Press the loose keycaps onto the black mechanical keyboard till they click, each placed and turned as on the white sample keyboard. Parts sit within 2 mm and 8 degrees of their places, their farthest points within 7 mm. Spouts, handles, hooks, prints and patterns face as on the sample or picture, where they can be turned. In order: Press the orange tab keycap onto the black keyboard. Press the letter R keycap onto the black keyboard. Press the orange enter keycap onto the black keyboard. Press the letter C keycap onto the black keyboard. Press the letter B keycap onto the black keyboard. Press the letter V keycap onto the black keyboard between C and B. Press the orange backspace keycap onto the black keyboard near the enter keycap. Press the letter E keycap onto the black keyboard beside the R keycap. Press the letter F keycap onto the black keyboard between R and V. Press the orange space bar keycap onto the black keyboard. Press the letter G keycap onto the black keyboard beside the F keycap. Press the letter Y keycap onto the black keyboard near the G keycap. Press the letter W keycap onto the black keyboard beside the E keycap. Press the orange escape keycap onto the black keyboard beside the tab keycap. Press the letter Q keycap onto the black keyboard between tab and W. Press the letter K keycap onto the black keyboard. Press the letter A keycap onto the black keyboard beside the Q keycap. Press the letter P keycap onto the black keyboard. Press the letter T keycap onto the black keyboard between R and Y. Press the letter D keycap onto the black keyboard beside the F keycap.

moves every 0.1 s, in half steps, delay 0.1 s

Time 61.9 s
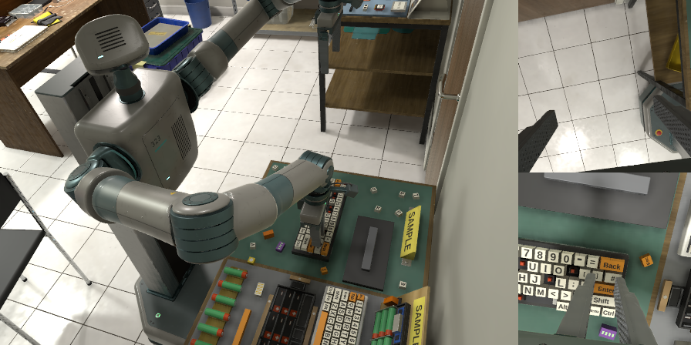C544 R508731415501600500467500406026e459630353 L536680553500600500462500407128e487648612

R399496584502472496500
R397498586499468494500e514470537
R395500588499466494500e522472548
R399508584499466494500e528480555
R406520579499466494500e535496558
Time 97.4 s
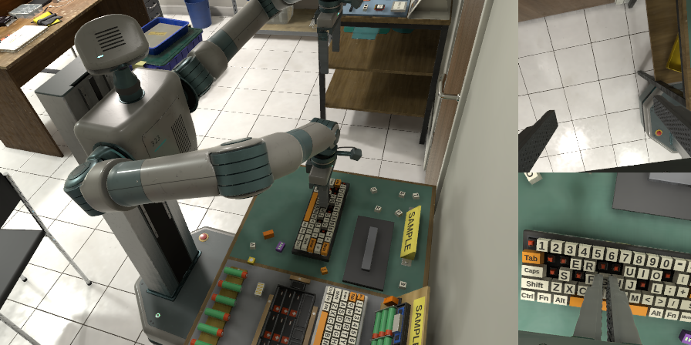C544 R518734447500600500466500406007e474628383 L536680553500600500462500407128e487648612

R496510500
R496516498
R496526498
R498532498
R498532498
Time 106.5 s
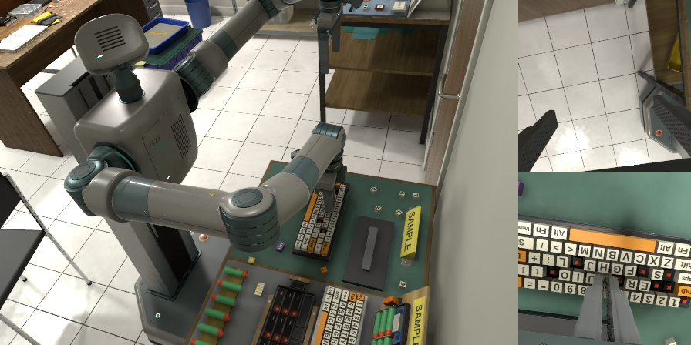C544 R521734442500600500535500594007e476650371 L536680553500600500462500407128e487648612

R498506498
R498510498
R498518498
R498526498
R498532500
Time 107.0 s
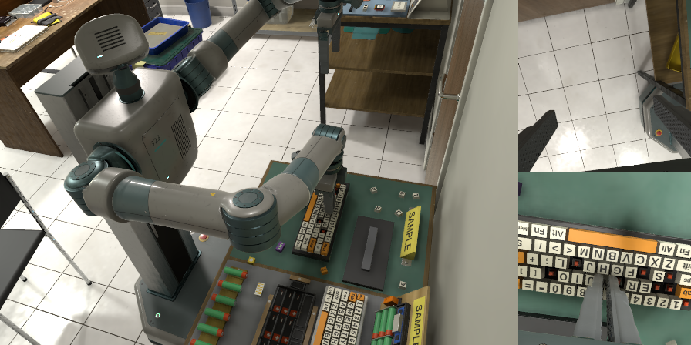C544 R521736442500600500535500594007e476652372 L536680553500600500462500407128e487648612

R498534500
hold
hold
hold
hold
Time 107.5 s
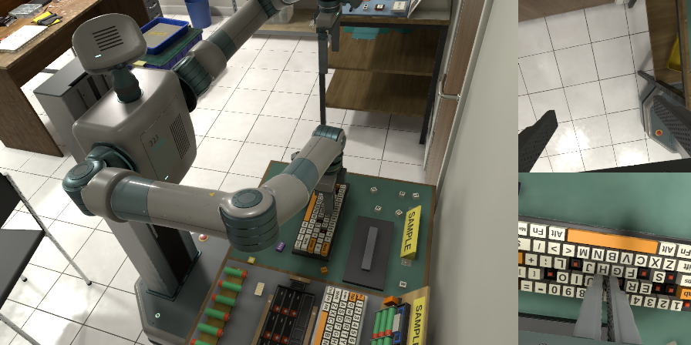C544 R521736442500600500535500594007e476652372 L535680553500600500462500407128e487648612

R498508498
R500486496
R508468481
R522456459502500498517
R538458427499500494500
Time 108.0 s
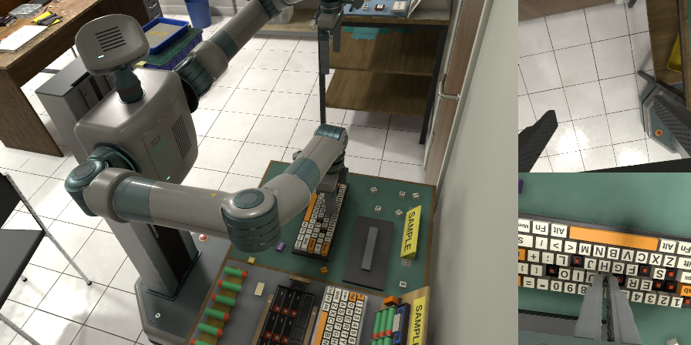C544 R522735442500600500534500594007e476652372 L536680553500600500462500407128e487648612

R555472401497500490500
R571488383494502485500e477492458
R579494376492502481500
R580498374492502479500
R580496372491502477500
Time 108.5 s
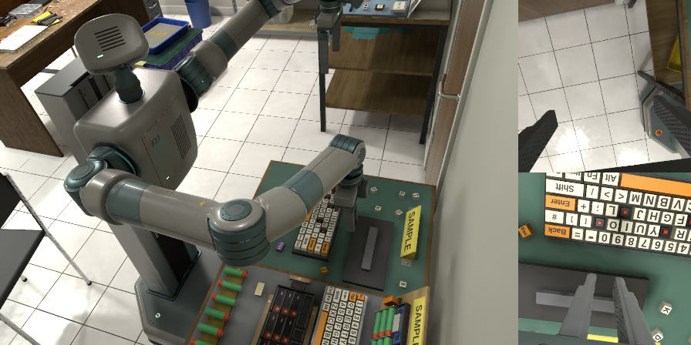C544 R536730420508600497535500594024e471649363 L536680553500600500462500407128e487648612

R580496372491502477500
R578498370489504477500
R578504374489504477500
R573514381489502477500
R561530402491502477500
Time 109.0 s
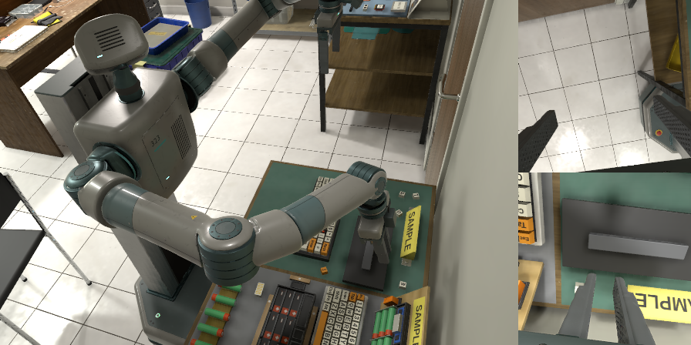C544 R553730394523597491537500593024e466650355 L536680553500600500462500407128e487648612

R548544424491502477500
R529548454494502479500
R516542478494502483500
R505524493
hold
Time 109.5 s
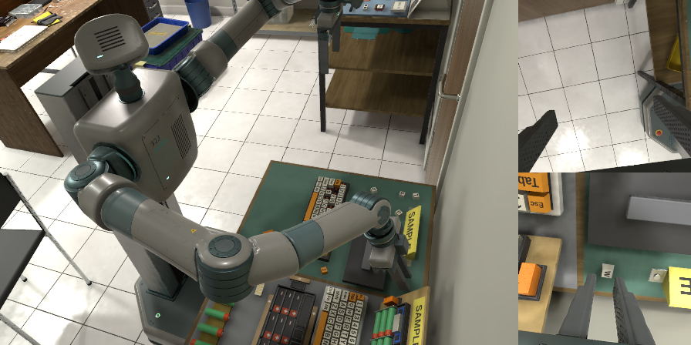C544 R561738381536592485538500592024e464657350 L536680553500600500462500407128e487648612

hold
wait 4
R496500500
hold
hold
hold
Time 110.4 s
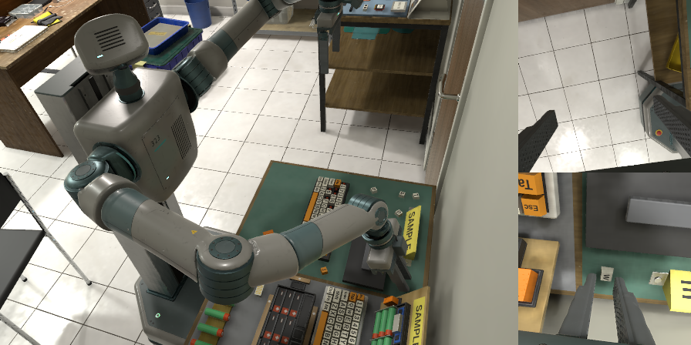C544 R561740381538591485539500592024e463658350 L536680553500600500462500407128e487648612

hold
R500504500
R500512500
R500512500
R500508498500500500488
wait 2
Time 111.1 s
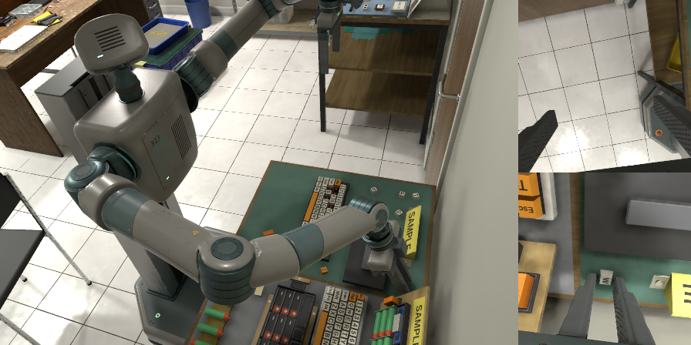C544 R561742381537591485539500592015e464659350 L536680553500600500462500407128e487648612

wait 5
R498496500
R496480500
R495458507500504500500
R487438526500514498500
R474430551500530500500e518446534
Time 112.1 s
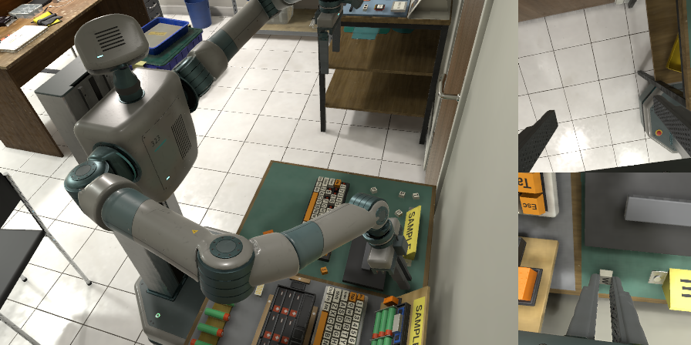C544 R561739381537591485539500592015e464658350 L536680553500600500462500407128e487648612

R458444589500548500500e535450560
R445460619500562500500
R437480640500570500500
R432490649500574500500
R431496651500574500500
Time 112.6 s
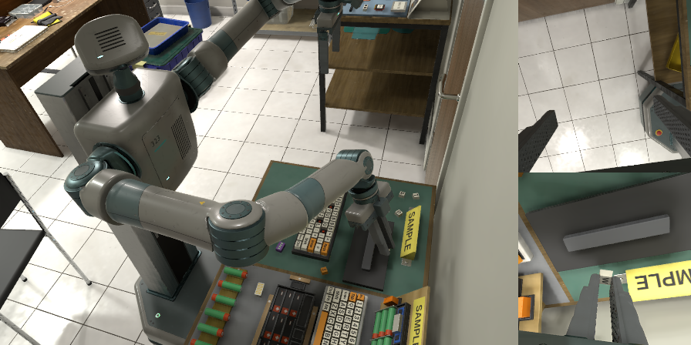C544 R552729403529591472571499571015e470648362 L536680553500600500462500407128e487648612

R427498653500574502500
R427498653500574502500
R427498653500574500500
R430498647500576500500
R435502636500574500500
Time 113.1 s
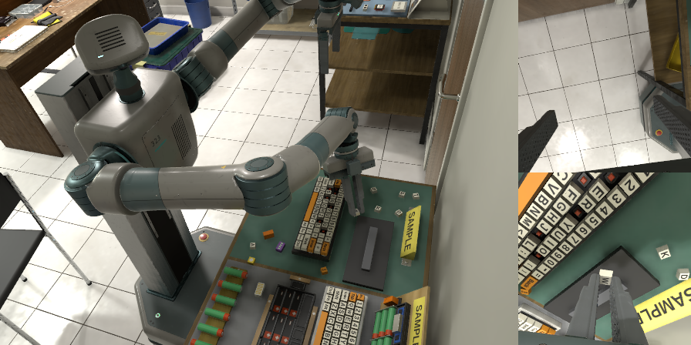C544 R538729435510591461597500525015e482648390 L536680553500600500462500407128e487648612

R443506617500574500500
R450512596500572500500
R463518567500562500500
R476520539500548500500
R488516517502530500500
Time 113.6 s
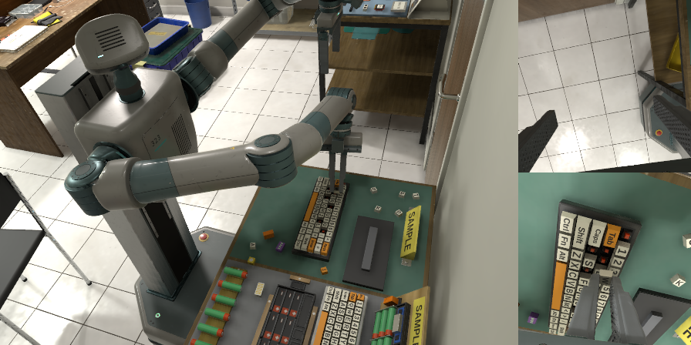C544 R528731456491591460598500478015e486654413 L536680553500600500462500407128e487648612

R494508505
hold
hold
hold
R496506500
R496512498
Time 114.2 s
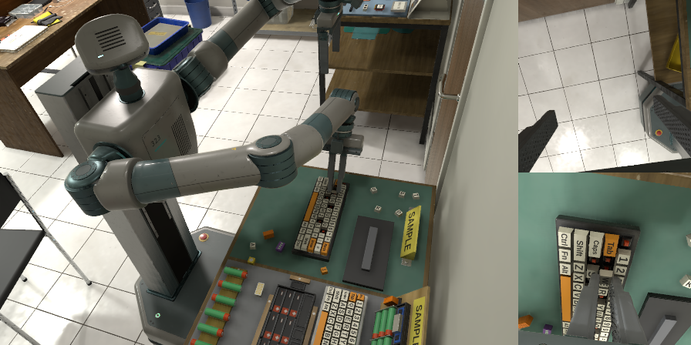C544 R527733458486592462594500466015e486657416 L536680553500600500462500407128e487648612

hold
R498504498500500500508
hold
hold
hold
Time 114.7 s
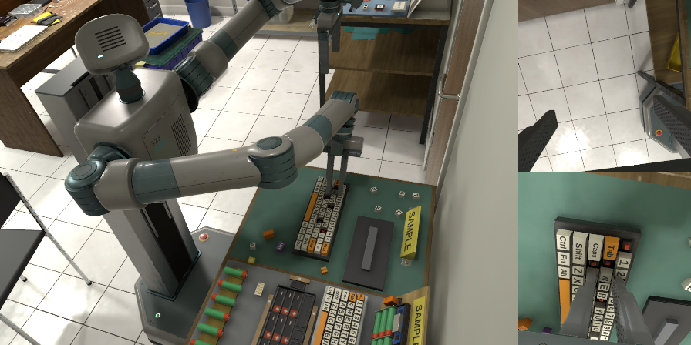C544 R527735458486592462594501466023e486658416 L536680553500600500462500407128e487648612

R498498500502500498500
R498500500513500494500
R498498502527500489500
R500498502541500485500
R500496504544500483500
R498496504546500483500
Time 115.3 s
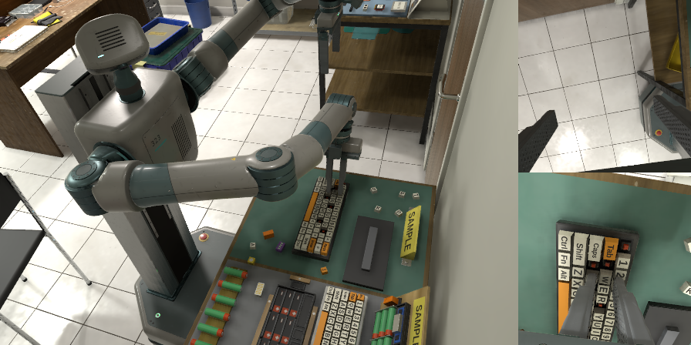C544 R527735459492597476594500466023e486657407 L536680553500600500462500407128e487648612

R499494506545500485500
R498492504531500488500
R498492502517502494485
hold
R498498500
